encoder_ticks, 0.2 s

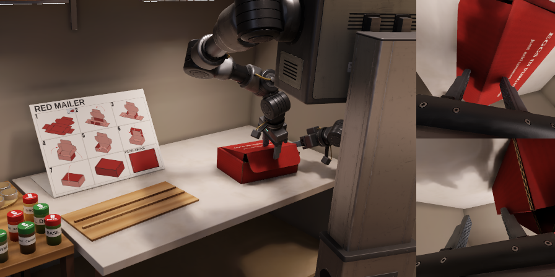R joints 13 26 -48 86 8 -22 32, 576 -158 82, 82 33 -47, -38 93 0, 56. L joints 65 8 -107 93 -51 -47 83, 481 -8 108, 40 -20 -90, 91 22 36, 57. Torso joints 925. Base. Camera -1029 740 741, 89 -30 -34, -31 -95 5
2190,2340,1502,3030,2142,1803,2415,56,2789,2136,832,3105,1469,1515,2995,57,925,0,0,2048

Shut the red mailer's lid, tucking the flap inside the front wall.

2191,2341,1502,3028,2141,1805,2416,56,2769,2142,836,3064,1503,1578,2954,56,926,0,0,2048
